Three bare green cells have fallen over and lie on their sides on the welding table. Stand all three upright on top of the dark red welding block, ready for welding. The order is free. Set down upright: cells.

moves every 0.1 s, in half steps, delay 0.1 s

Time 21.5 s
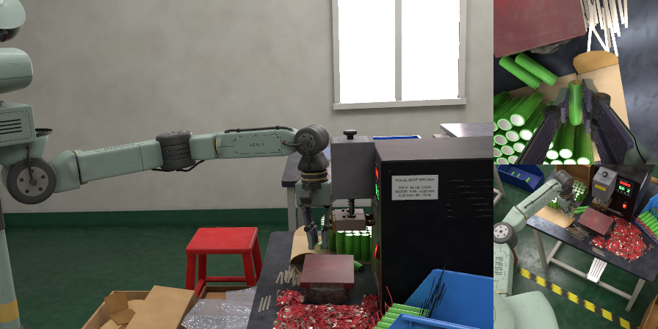C512 R540618580504600494408506539017e453565617

R471458473462484496500e466510559
R475466467462484498500
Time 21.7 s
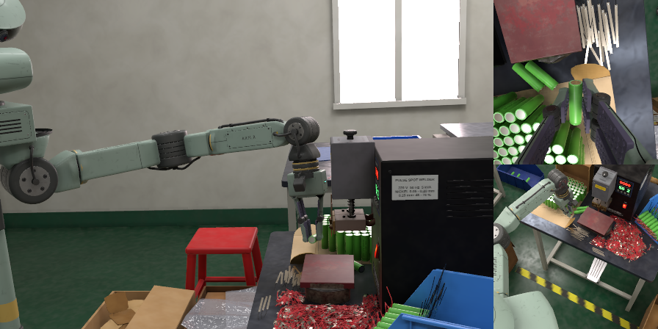C512 R537613579506599485406511534017e450566624

R478470464464484498500
R480476460464484498500
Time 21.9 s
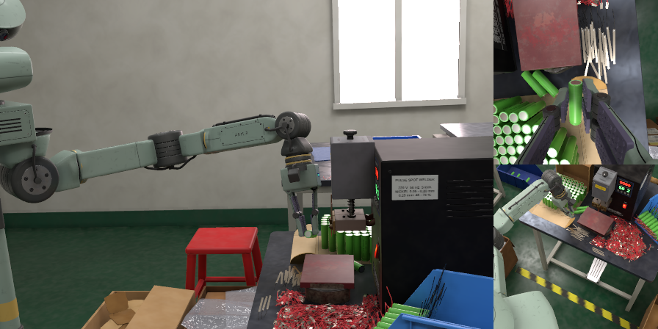C512 R533608575509595470405517524017e446567629

R482480460464486496500
R484482458464484496500
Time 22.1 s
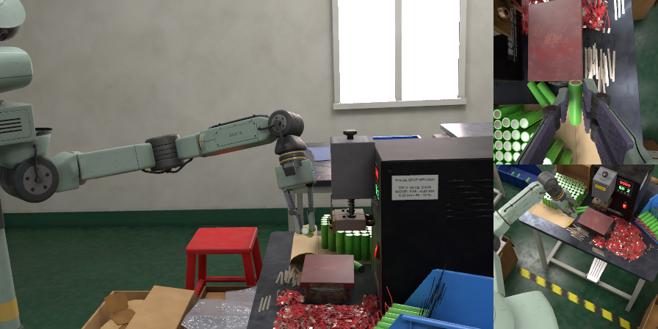C512 R532606572512591461404520518017e443570633

R484484456462484498500
R487488454462484498500
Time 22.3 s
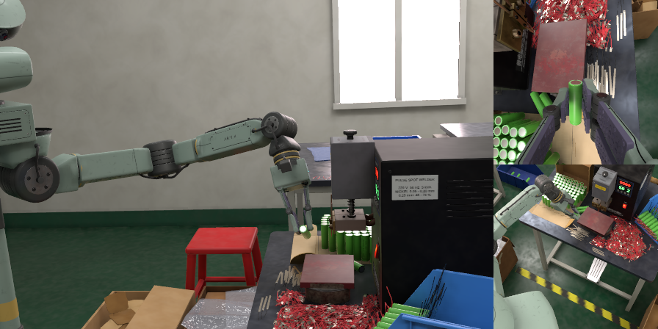C512 R530604567515586451403523510017e441575636

R489492455464484498500
R488494457464484500500e474554513
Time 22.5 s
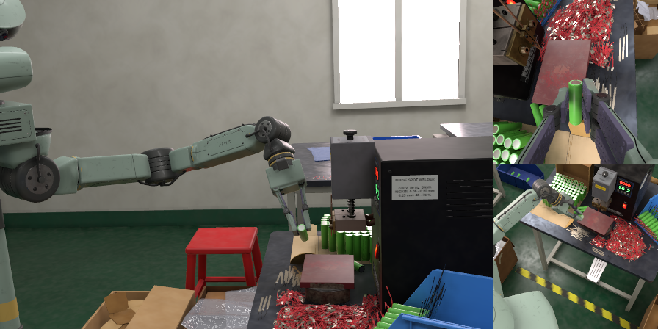C512 R528602561520576438403525498017e438581639

R490496457464484500500
R492498457464484500500
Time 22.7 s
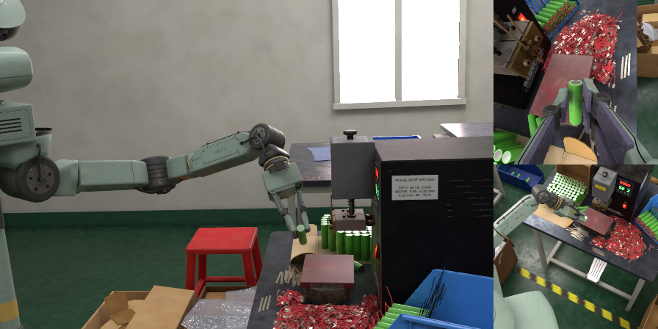C512 R527602558523570432403524492017e435587640

R494502457464486500500
R498504460464486500500
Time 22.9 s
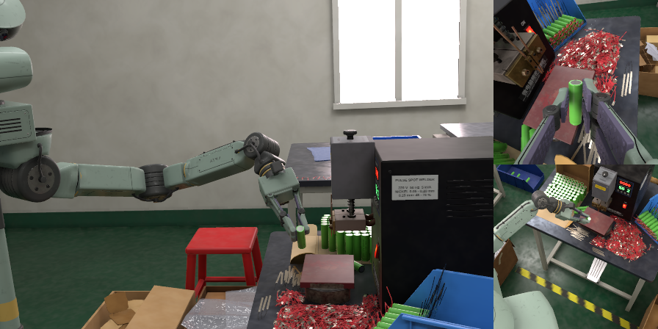C512 R526601552529558424404522480017e433594640

R502506460464486502500
R508508463464488502500
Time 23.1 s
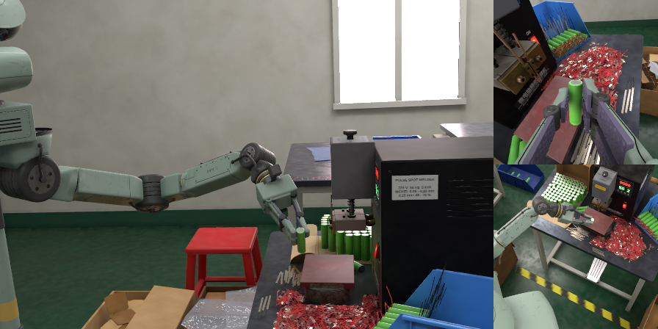C512 R526602547533547418406518473017e430601639

R512510465462490500500
R516514465460492500500
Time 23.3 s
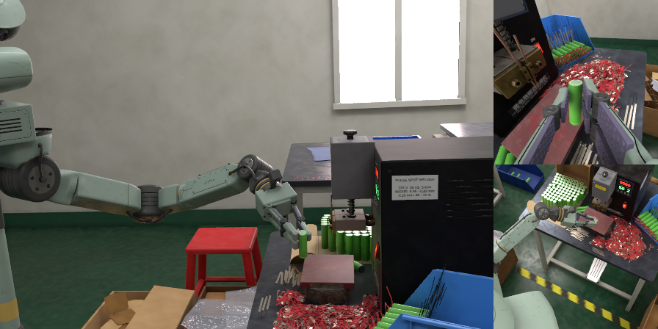C512 R526602544536537414407513466017e429608637

R519516470464492500500e486564458
R517514476470494501500
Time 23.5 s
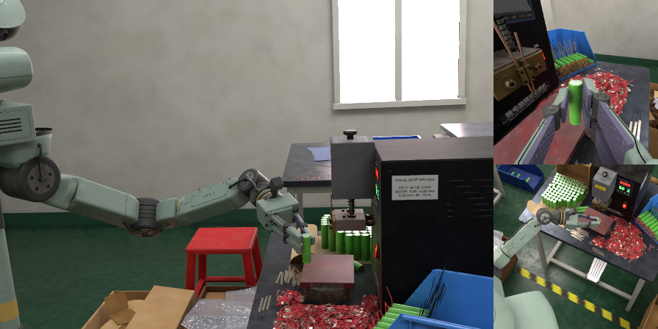C512 R528604540539524411408508462017e427617632

R514510481478496502500
R507506491488498501500
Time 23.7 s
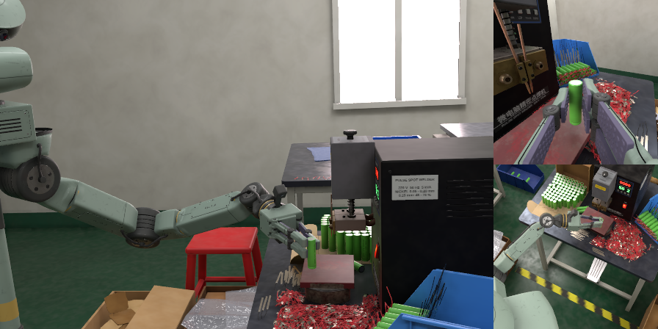C512 R530605537541513410409503459017e426622628

R502502496
hold
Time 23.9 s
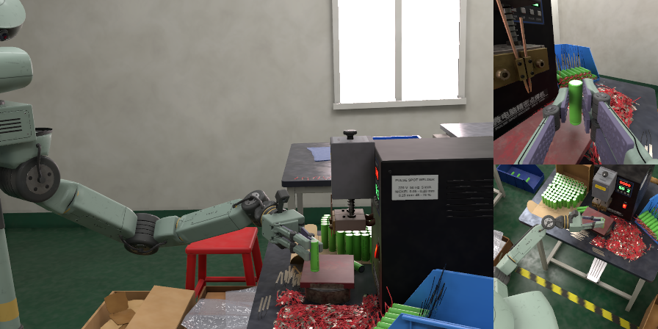C512 R531606536541509409409500459017e425625626

hold
R500504500
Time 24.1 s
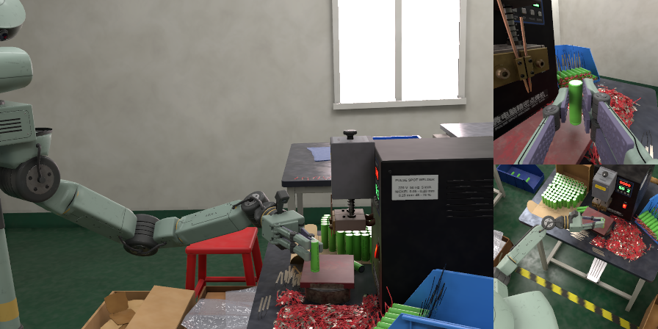C512 R531606536542509409409500458017e425625626

R500508500500502500500
R500512500
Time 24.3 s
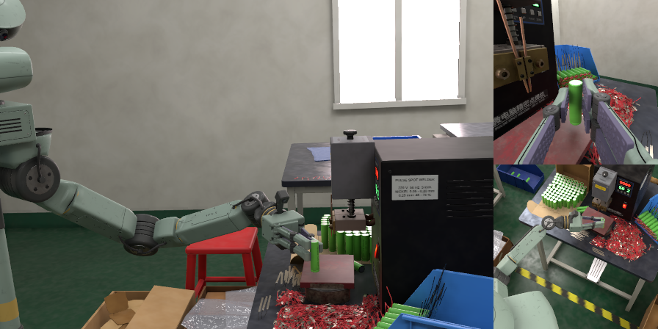C512 R531606536541509409409500458017e425625626

R500512500
R500512500
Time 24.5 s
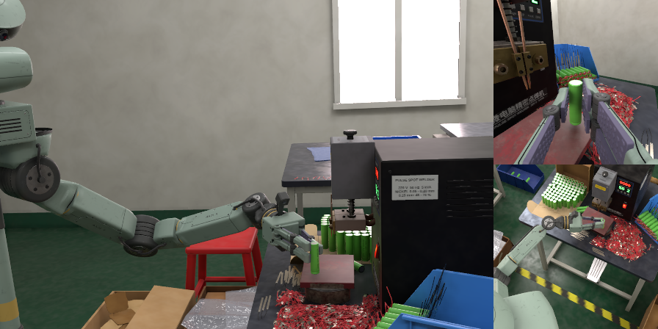C512 R531607536541509409409500459017e425625625

R500510500
hold
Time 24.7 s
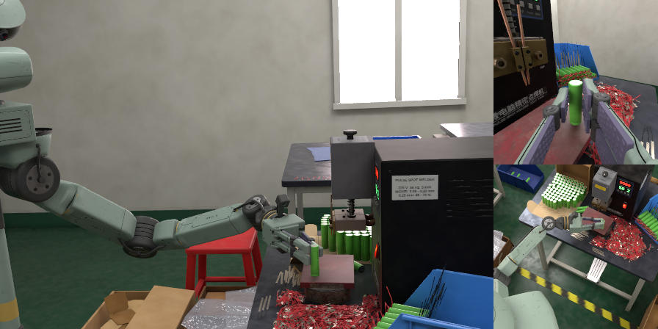C512 R531609536541509409409500459017e425626625

hold
R500502500500500500513
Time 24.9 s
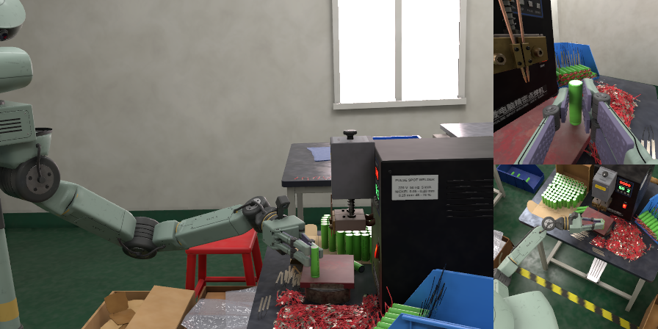C512 R531609536541509409409500459017e425626624

hold
hold
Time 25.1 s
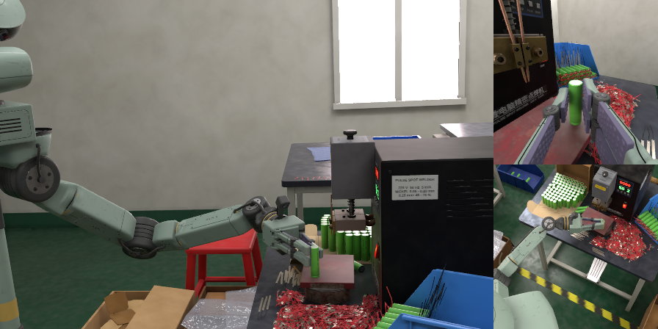C512 R531609536541509409409500459019e425626624

hold
hold
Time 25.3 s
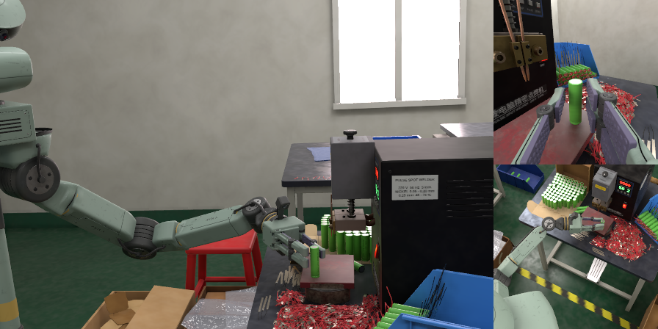C512 R531610536541509409409500459030e424627624

hold
R493496511506500503500
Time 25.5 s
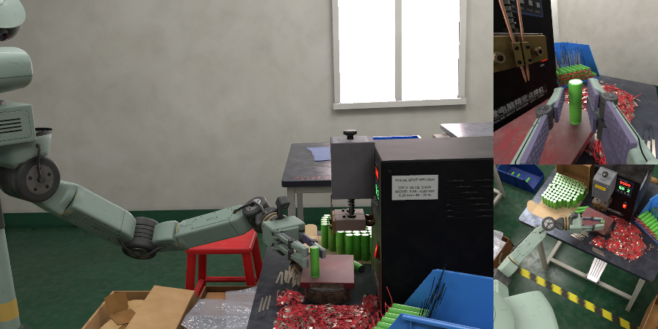C512 R531610536541509409409500459030e424626624

R487492525512500505500
R484486543521498508500
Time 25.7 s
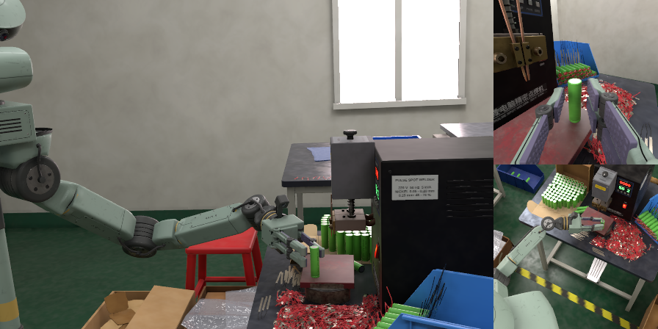C512 R530609536541510409409500459030e424626625

R481486552531498513500e499432564
R486486557533500515500e506418563
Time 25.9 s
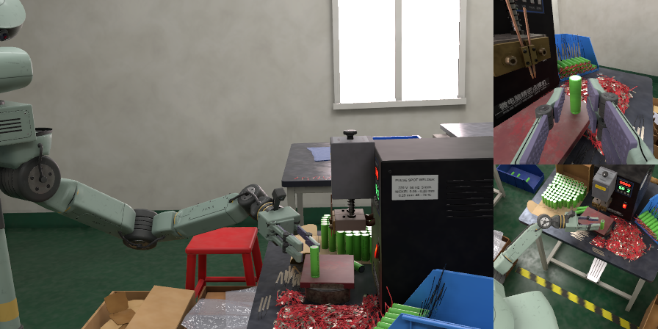C512 R528608542541521411409501458030e424622630

R494490554533500515494
R507494551534500518500
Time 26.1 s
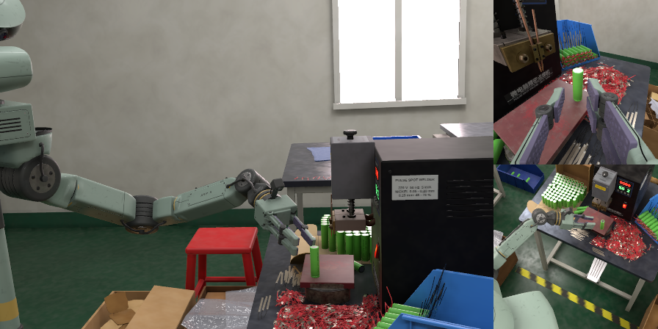C512 R527606548540533414409501458030e424614637

R513496546534498518500
R520496540534498518500
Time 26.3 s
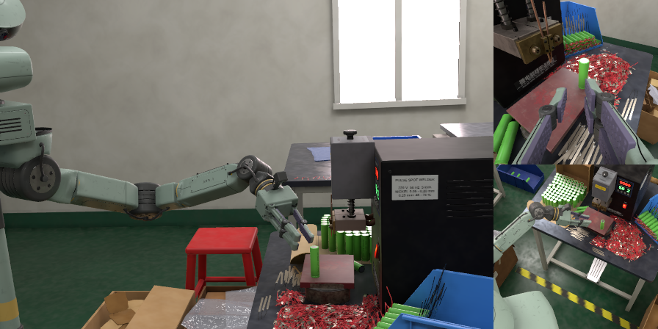C512 R527606552538543418409500458024e426605641

R522500536532498517500
R526500537532496517500
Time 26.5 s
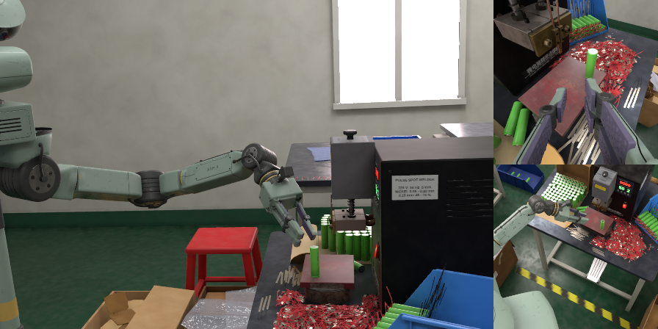C512 R530605558535558426410500457024e430596642

R525504535532496517500
R527504533534496518500e541422476
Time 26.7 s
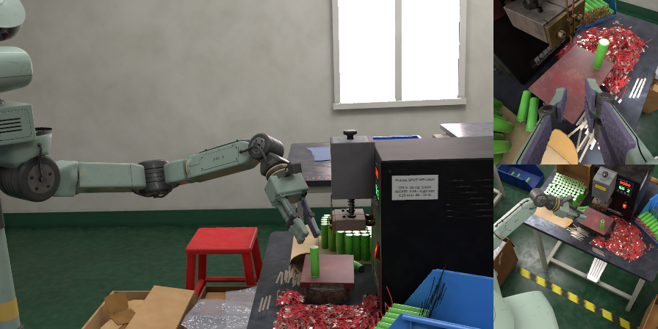C512 R532606561532568434410499456024e434589641

R529508531534496518500e544424466
R529508527534496518500
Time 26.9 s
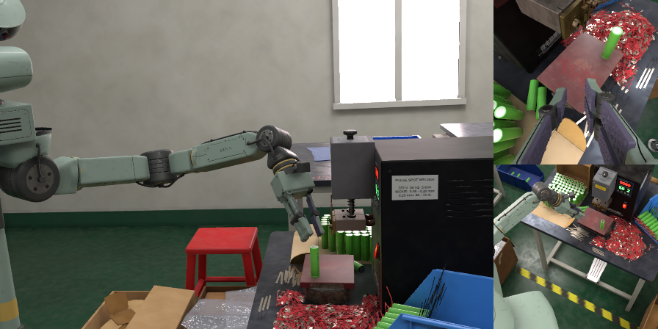C512 R535606565528578443411499455024e438581639

R528512525534494518500
R528516523532494517500
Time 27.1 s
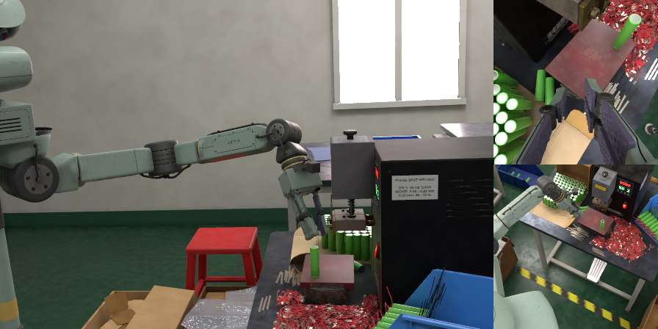C512 R538607568523585454412498453024e443574634

R528518521532496517500
R526522519534496518500
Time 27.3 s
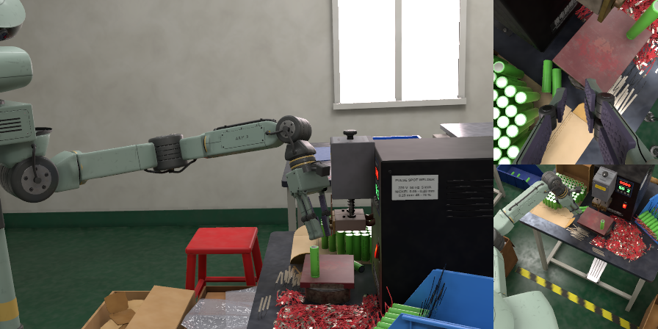C512 R541609570518592464413498451024e447569628

R525526515535496516500
R521528512535498516500
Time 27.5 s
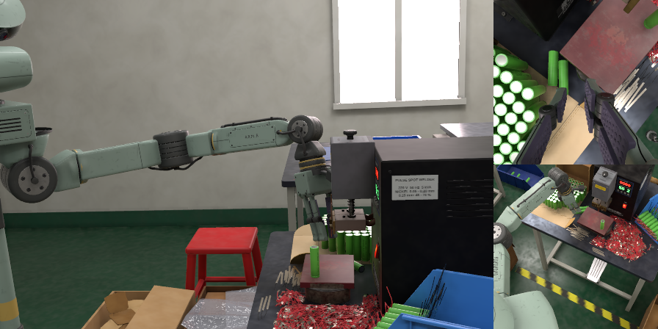C512 R544611572512596476413498450024e452565620

R519528512535498516500
R515524508529498511500
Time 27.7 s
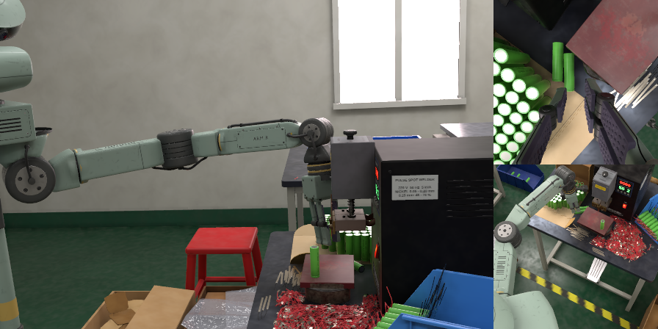C512 R546614573506599488414499449024e456563611

R512520505521500508500
hold
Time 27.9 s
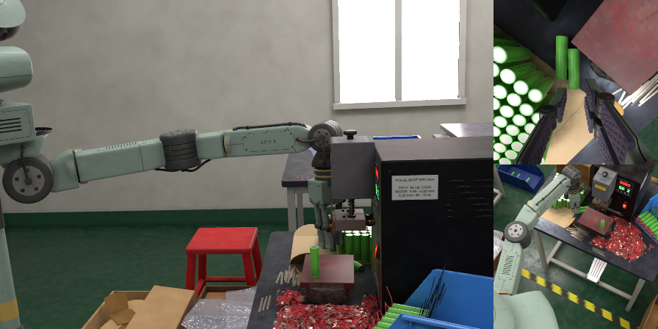C512 R547616574503600496414500449024e459562601

R502504500504500500500
hold
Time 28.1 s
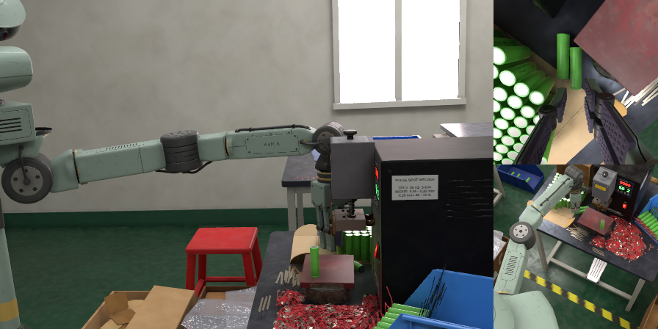C512 R548617575501600500414501449024e460562596

hold
R500514500
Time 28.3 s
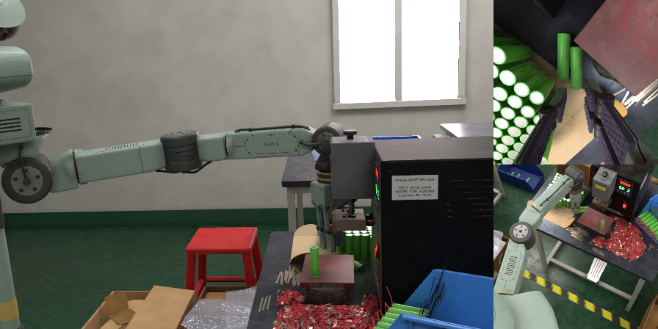C512 R548617574501600501414502449024e460562597

R500526500498500502500
R500536500
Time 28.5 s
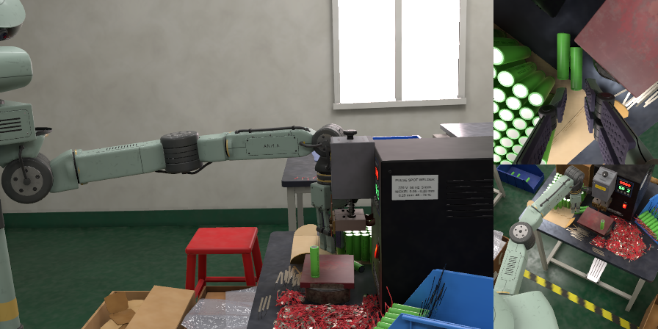C512 R548619575501600501414501449024e460563597

R500538500
R500528500
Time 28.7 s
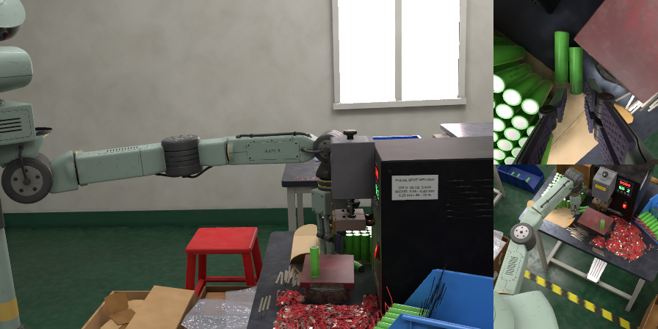C512 R548623575500600500414500449024e460565596

R500520500
hold
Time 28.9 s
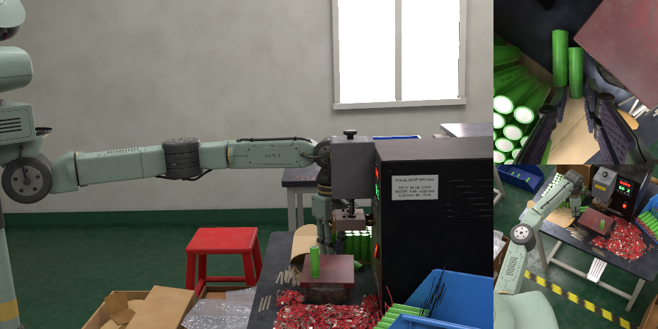C512 R548626575501600500414500449024e460567597

hold
hold
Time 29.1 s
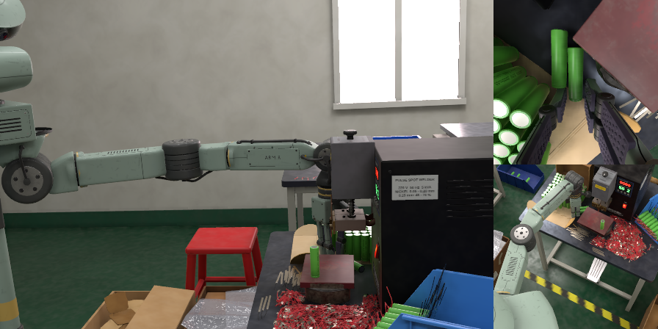C512 R548627574501600500414500449024e460568597

R500500500500500500476
hold
hold
